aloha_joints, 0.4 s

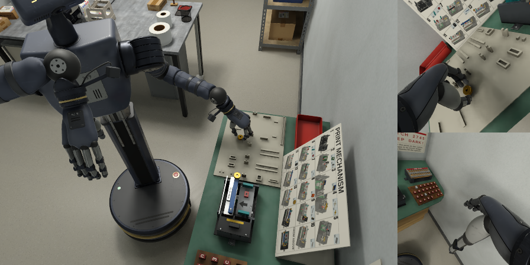R joints 120 8 -85 104 85 -96 95, 434 73 476, 0 0 -100, 100 0 0, 96, tips 15 -12 123, 21 106 124, 4 106 125, -13 107 122, -28 104 102. L joints -45 2 52 120 29 -49 9, 157 542 32, 4 4 -100, -66 -75 -6, 27, tips 15 -26 124, 24 -68 125, 6 -67 125, -10 -40 66, -22 -39 60. Torso joints 833. Base. Camera 861 270 1020, -61 7 -79, 22 97 -8
[-0.784, 0.030, 0.905, 2.090, 0.506, -0.861, 0.156, 0.28, 0.015, -0.026, 0.124, 0.024, -0.068, 0.125, 0.006, -0.067, 0.125, -0.010, -0.040, 0.066, -0.022, -0.039, 0.060, 2.102, 0.139, -1.477, 1.807, 1.479, -1.673, 1.657, 1.00, 0.015, -0.012, 0.123, 0.021, 0.106, 0.124, 0.004, 0.106, 0.125, -0.013, 0.107, 0.122, -0.028, 0.104, 0.102, 0.833, 0.000, 0.000, 0.000]

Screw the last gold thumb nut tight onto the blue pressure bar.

[-0.775, 0.027, 0.897, 2.071, 0.497, -0.847, 0.151, 0.28, 0.015, -0.026, 0.124, 0.023, -0.068, 0.125, 0.006, -0.068, 0.125, -0.010, -0.040, 0.066, -0.021, -0.039, 0.060, 2.102, 0.139, -1.477, 1.806, 1.479, -1.673, 1.657, 1.00, 0.015, -0.012, 0.123, 0.021, 0.106, 0.124, 0.004, 0.106, 0.125, -0.013, 0.107, 0.122, -0.028, 0.104, 0.102, 0.833, 0.000, 0.000, 0.000]
